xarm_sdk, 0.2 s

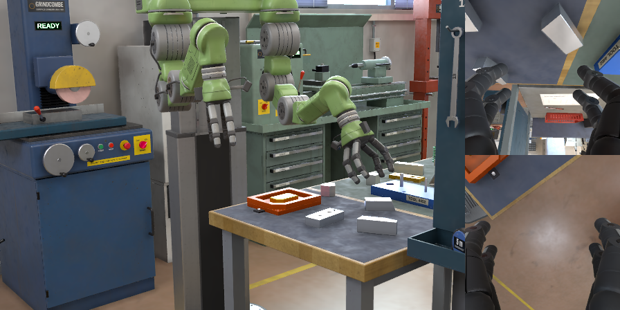R 542 -251 232, 9 6 -99, 94 -34 7, 126, tips 18 -74 147, 18 74 147, -18 74 147, -18 -74 147. L 632 156 110, 54 11 -84, -21 98 0, 87, tips 18 51 147, 18 -52 147, -18 -52 147, -18 52 147. Base. Camera 1880 -886 476, -88 44 -19, 45 89 -3
right.set_servo_cartesian([541.6, -250.7, 231.7, 176.1, -5.1, 70.4])
right.set_gripper_position(850)
right.move_thumb(18.4, -73.8, 146.7)
right.move_index(18.4, 73.6, 146.7)
right.move_middle(-18.4, 73.6, 146.7)
right.move_ring(-18.4, -73.6, 146.7)
left.set_servo_cartesian([631.8, 155.8, 109.9, -179.9, 33.2, -167.9])
left.set_gripper_position(585)
left.move_thumb(18.3, 51.3, 146.9)
left.move_index(18.4, -51.5, 146.8)
left.move_middle(-18.4, -51.6, 146.5)
left.move_ring(-18.4, 51.5, 146.5)
base.move(0.0, 0.0, 0.0)

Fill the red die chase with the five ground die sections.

right.set_servo_cartesian([541.4, -250.7, 231.8, 176.1, -5.0, 70.4])
left.set_servo_cartesian([636.0, 159.2, 110.0, -179.9, 32.6, -174.4])
left.set_gripper_position(590)
left.move_thumb(18.3, 51.1, 147.0)
left.move_index(18.4, -51.9, 146.9)
left.move_middle(-18.4, -51.8, 147.0)
left.move_ring(-18.4, 51.8, 147.0)
base.move(0.2, 0.0, 0.0)
